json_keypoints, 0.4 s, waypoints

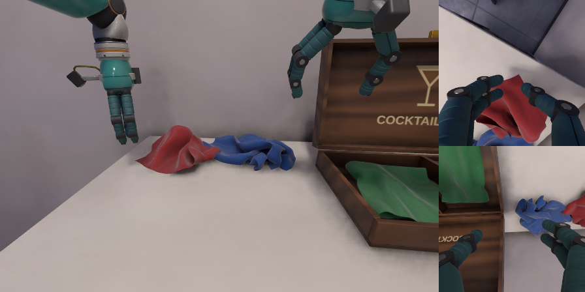R 559 -131 180, 43 0 -90, 0 100 0, 88, tips 0 -53 146, 12 52 147, -12 52 147. L 609 247 71, -4 -5 -100, 91 42 -6, 26, tips 0 22 146, 12 -20 147, -12 -20 146. Base. Head 6 22. Camera 201 9 215, 92 9 -37, 10 -99 0
{"right": {"points": [507.8, -131.9, 288.6, 558.9, -185.5, 179.8, 558.9, -77.3, 180.3], "thumb": [0.0, -53.3, 146.0], "index": [11.5, 52.5, 146.5], "middle": [-11.5, 51.6, 146.8]}, "left": {"points": [614.1, 252.4, 190.5, 630.1, 256.1, 69.5, 588.6, 237.0, 72.1], "thumb": [0.0, 22.4, 145.5], "index": [11.5, -20.4, 146.7], "middle": [-11.5, -20.4, 146.5]}, "base": [0.0, 0.0, 0.000], "head": [0.101, 0.381]}

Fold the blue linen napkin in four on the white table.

{"right": {"points": [507.9, -132.1, 288.6, 558.9, -185.7, 179.7, 558.9, -77.4, 180.3], "thumb": [0.0, -53.6, 146.0], "index": [11.5, 52.8, 146.8], "middle": [-11.5, 52.4, 146.7]}, "left": {"points": [621.3, 250.9, 183.4, 637.2, 255.7, 62.3, 597.0, 233.5, 64.9], "thumb": [0.0, 22.6, 145.1], "index": [11.5, -20.8, 146.8], "middle": [-11.5, -20.7, 146.6]}, "base": [-0.1, 0.0, 0.000]}
